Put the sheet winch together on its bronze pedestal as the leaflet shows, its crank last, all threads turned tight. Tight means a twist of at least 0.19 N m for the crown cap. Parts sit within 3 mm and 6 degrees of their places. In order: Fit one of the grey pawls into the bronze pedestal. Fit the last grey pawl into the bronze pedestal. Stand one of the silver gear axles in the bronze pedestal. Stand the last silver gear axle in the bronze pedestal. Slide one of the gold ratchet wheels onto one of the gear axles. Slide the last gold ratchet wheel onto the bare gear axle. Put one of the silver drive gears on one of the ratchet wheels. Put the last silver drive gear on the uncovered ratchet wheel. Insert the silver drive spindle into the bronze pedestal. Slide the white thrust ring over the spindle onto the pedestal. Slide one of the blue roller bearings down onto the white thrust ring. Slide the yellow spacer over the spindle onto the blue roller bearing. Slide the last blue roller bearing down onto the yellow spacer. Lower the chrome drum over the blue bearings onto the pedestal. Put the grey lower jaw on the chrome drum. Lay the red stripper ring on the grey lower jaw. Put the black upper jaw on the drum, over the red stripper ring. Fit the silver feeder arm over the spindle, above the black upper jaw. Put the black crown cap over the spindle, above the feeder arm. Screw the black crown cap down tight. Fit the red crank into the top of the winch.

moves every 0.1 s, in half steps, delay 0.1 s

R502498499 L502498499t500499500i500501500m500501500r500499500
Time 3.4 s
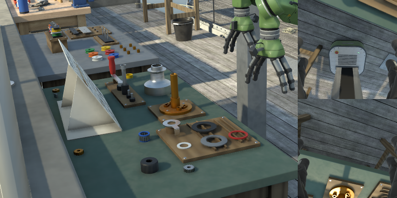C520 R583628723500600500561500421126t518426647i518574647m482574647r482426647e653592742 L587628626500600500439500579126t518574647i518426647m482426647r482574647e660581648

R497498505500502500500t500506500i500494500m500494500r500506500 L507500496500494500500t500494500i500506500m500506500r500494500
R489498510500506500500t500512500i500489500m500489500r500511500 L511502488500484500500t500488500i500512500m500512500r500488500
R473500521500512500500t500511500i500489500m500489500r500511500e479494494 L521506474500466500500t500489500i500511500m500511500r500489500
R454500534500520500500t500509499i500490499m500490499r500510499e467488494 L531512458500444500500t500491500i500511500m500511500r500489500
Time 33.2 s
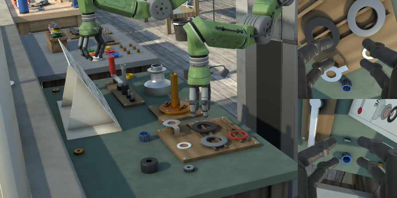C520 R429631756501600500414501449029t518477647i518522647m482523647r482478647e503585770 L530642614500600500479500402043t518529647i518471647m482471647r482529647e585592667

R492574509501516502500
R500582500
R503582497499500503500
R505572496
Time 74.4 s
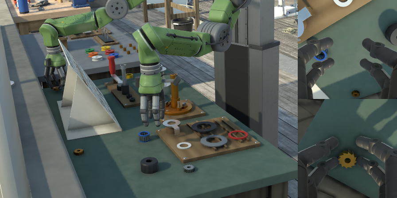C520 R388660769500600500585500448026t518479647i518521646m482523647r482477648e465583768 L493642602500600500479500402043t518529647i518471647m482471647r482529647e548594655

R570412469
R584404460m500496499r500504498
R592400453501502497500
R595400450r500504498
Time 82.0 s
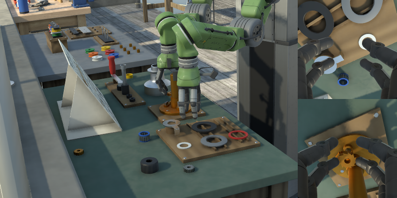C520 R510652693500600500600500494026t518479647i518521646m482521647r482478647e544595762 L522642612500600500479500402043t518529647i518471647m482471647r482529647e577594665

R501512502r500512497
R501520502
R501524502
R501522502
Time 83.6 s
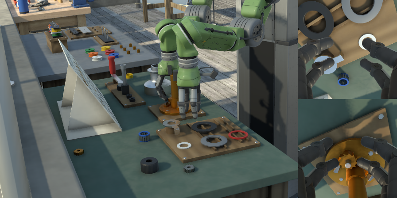C520 R510658693500600500600500494041t518471647i518528647m482523644r482477644e544597762 L522643612500600500479500402043t518529647i518471647m482471647r482529647e577594665

Rm500502501r500497501
Rm500504502r500496502
Rm500504502r500495502
hold
Rm500502501
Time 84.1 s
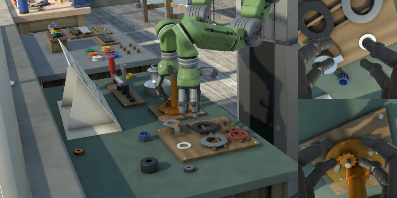C520 R510658693500600500600500494041t518471647i518529647m482527646r482472646e544597762 L522643612500600500479500402043t518529647i518471647m482471647r482529647e577594665

R501494502
R501486502t500499500i500501500m500502500r500499500
R500472506500502500500
R498458513500506500500
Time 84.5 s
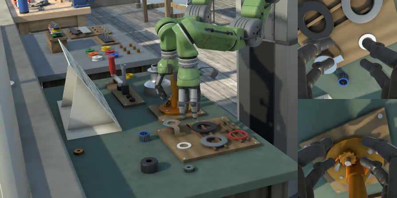C520 R510655693500600500600500494043t518471647i518529647m482529647r482471646e544596763 L522643612500600500479500402043t518529647i518471647m482471647r482529647e577594665

R490450533500518500500
R480452555500532500500
R462464565502550499500
R440478562502564499500
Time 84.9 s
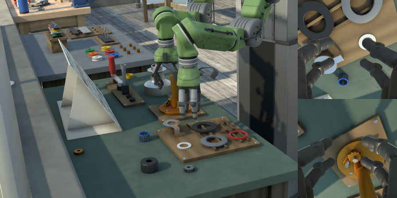C520 R505646702500600500596500472043t518471647i518529647m482530646r482471646e545594768 L522642612500600500479500402043t518529647i518471647m482471647r482529647e577594665

R423496536502568499500
R416510500500564500500
R428516479500548500500
R450516481501530502500
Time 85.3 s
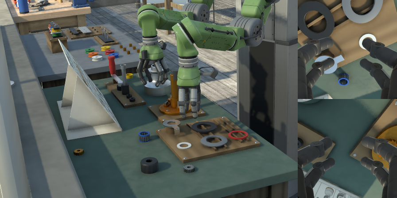C520 R489647705501600500575499434043t518471647i518529647m482530646r482471646e539595763 L522642612500600500479500402043t518529647i518471647m482471647r482529647e577594665

R475512489501516502500
hold
hold
hold
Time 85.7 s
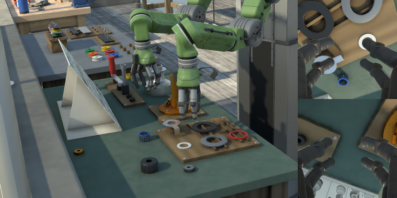C520 R486649703500600500570500429043t518471647i518529647m482530646r482471646e537595761 L522643612500600500479500402043t518529647i518471647m482471647r482529647e577594665

hold
B502503500
B508508500
B517516500
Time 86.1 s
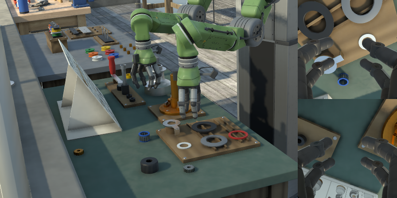C520 R486649702500600499570500429043t518471647i518529647m482530646r482471646e537595759 L522642611500600500479500402043t518529647i518471647m482471647r482529647e576594663

B526524500
B533532500
B538537501
B543542501
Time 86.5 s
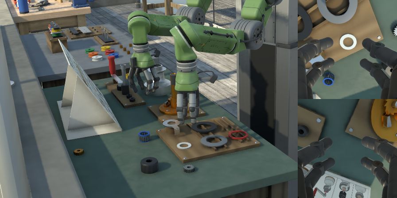C520 R483649684500600500570500429043t518471647i518529647m482530646r482471646e534595742 L519642593500600500479500402043t518529647i518471647m482471647r482529647e574594646

B547545500
B549547500
B550547500
B549547500
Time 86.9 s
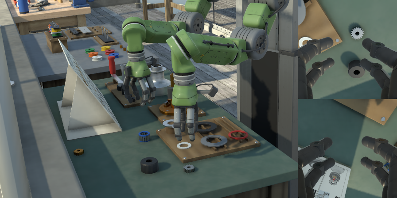C520 R480649656500600500570500429043t518471647i518529647m482530646r482471646e530595714 L516643565500600500479500402043t518529647i518471647m482471647r482529647e570594618

B548546500
B545543501
B540538501
B534532500
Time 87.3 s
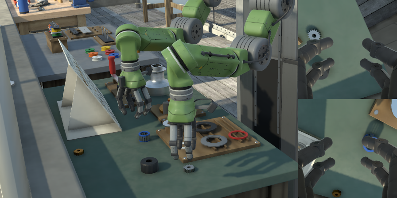C520 R476649629500600500571500429043t518471647i518529647m482530646r482471646e526595688 L512643538500600501479501402043t518529647i518471647m482471647r482529647e567594592

B527525500
B519518500
B511511500
hold
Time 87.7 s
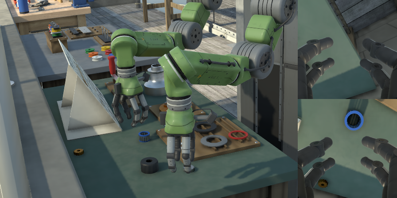C520 R474649618500600500571500429043t518471647i518529647m482530646r482471646e525595677 L510643527500600501479501402043t518529647i518471647m482471647r482529647e565594581

hold
hold
hold
hold
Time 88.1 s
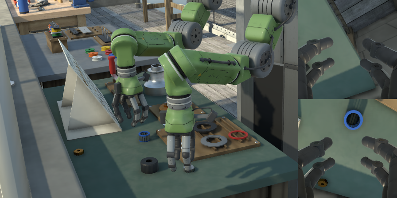C520 R474649619500600500570500429043t518471647i518529647m482530646r482471646e525595676 L511642528500600500479500402043t518529647i518471647m482471647r482529647e565594580

hold
hold
hold
hold
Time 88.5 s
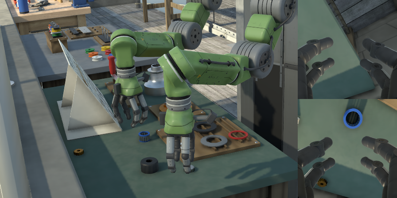C520 R474649618500600500571500429043t518471647i518529647m482530646r482471646e525595676 L510643527500600500479500402043t518529647i518471647m482471647r482529647e565594580

R492500502
R480504498
R461510490500498500500
R441516486500496500500
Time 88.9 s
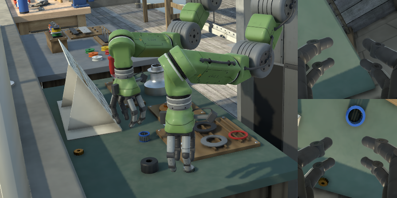C520 R470650617500600500571500430043t518471647i518529647m482530646r482471646e522595674 L510642527500600500479500402043t518529647i518471647m482471647r482529647e565594580

R420522480500496500500
R405526479498496501500
R398528477499494503500
R398526479
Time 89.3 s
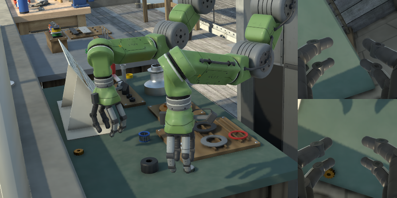C520 R451656613501600500573500432043t518471647i518529647m482530646r482471646e508591665 L510643527500600500479500402043t518529647i518471647m482471647r482529647e565594580

R412522481499496503500
R429516483499496503500
R453510490
R473504494
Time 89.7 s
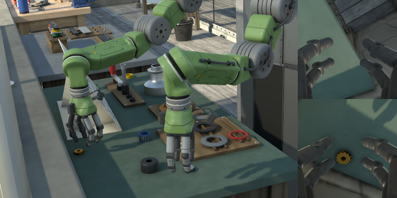C520 R435660609501600500575500434043t518471647i518529647m482530646r482471646e495583657 L510643527500600500479500402043t518529647i518471647m482471647r482529647e565594580

R489502499
hold
hold
hold
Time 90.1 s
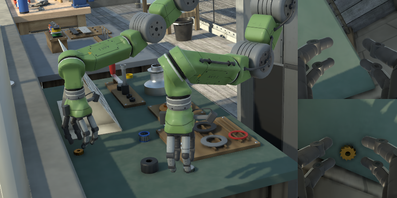C520 R434660609500600500575500434043t518471647i518529647m482530646r482471646e493582656 L510642527500600500479500402043t518529647i518471647m482471647r482529647e565594580

R503512501
R503526501
R503532503
R501526504
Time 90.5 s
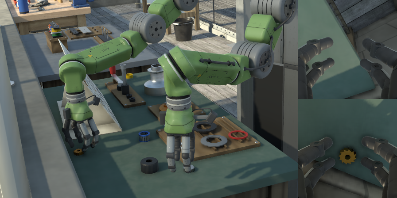C520 R434665609500600500575500434043t518471647i518529647m482530646r482471646e492582656 L510643527500600500479500402043t518529647i518471647m482471647r482529647e565594580

R503514503
hold
hold
Rt500503500i500498500m500498500r500502500
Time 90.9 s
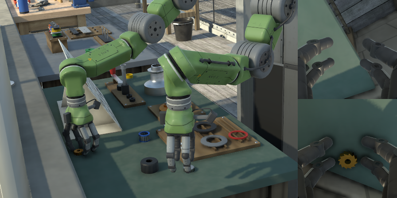C520 R434667609500600500575500434043t518471647i518529646m482530646r482471646e492582655 L510642527500600500479500402043t518529647i518471647m482471647r482529647e565594580

R503500501500498500500t500505500i500496500m500495500r500504500
Rt500505500r500504500
R501500504t500505500i500496500m500496500r500504500
Rt500504500i500496500m500496500r500504500
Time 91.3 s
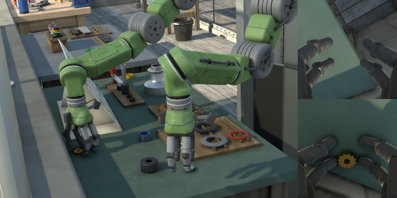C520 R434667609500600500575500434034t518476647i518526646m482525646r482475646e492582655 L510643527500600500479500402043t518529647i518471647m482471647r482529647e565594580

Ri500496500m500496500r500504500
Rt500501500i500499500m500499500r500501500
Rt500504499i500495499m500495499r500505499
Rt500508497i500490497m500490497r500510497
Rt500509497i500488496m500487496r500513496
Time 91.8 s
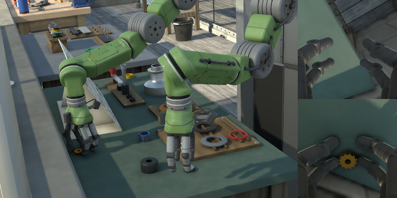C520 R434667609500600500575500434025t518481646i518521646m482523646r482478646e492582655 L510643527500600500479500402043t518529647i518471647m482471647r482529647e565594580

Rt500497501i500502501m500498500r500501500
Ri500506503m500499501r500500501
Rm500498501
hold
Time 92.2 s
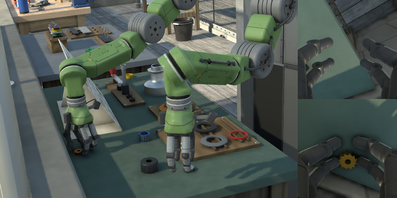C520 R434667609500600500575500434023t518480646i518520646m482522646r482478647e492582655 L510642527500600500479500402043t518529647i518471647m482471647r482529647e565594580

R503498501
Rr500502500
Rm500497500r500503500
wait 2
R503492503r500504499
R506482500m500497499
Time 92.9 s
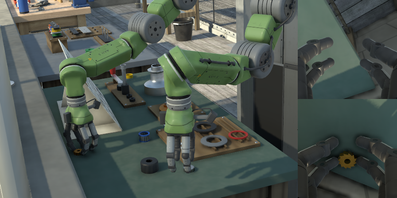C520 R434666609500600500575500434026t518480646i518521647m482522648r482477647e492582655 L510643527500600500479500402043t518529647i518471647m482471647r482529647e565594580

R519462494500496500500
R535444484500492500500m500496499r500505499
R559430474500486500500
R575420465500482500500m500496498r500505498
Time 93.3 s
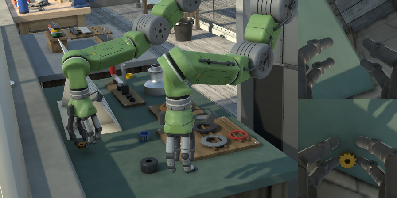C520 R440656605500600500579500439026t518479646i518521647m482522647r482478647e499585657 L510643527500600500479500402043t518529647i518471647m482471647r482529647e565594580

R579424464500482500500
R569438467499484498500m500495498r500505498
R551458475501488497500
R530474484
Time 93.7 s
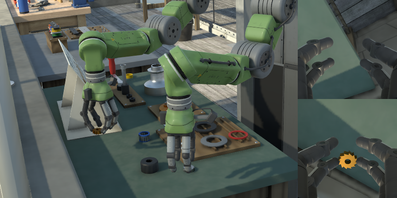C520 R454643598499600500585500448026t518479646i518521647m482522647r482478647e506585656 L510642527500600500479500402043t518529647i518471647m482471647r482529647e565594580

R515486493500496500500
R506496500500498500500m500494498
hold
R501498504r500506498
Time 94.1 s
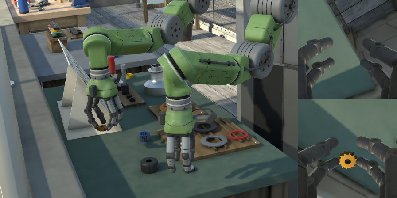C520 R456642597500600500586500449026t518479646i518521647m482522646r482478647e507584656 L510643527500600500479500402043t518529647i518471647m482471647r482529647e565594580

Rm500494499
hold
B499500500
Rm500493498r500506499 B493497500
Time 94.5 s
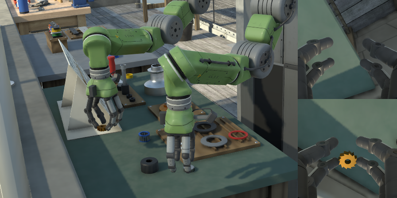C520 R456642597500600500586500449026t518479646i518521647m482522647r482478646e507584656 L510643527500600500479500402043t518529647i518471647m482471647r482529647e565594580

B483493500
B471489500
Rm500493498 B461485500
Rr500507498 B451482500
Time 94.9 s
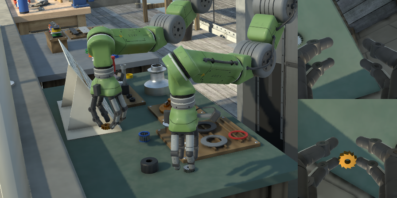C520 R461642606500600500586500449026t518479646i518521647m482522647r482478647e513585666 L516643536500600501479501402043t518529647i518471647m482471647r482529647e571594591

B444479500
Rm500492498 B439477500
B437476500
B437476500
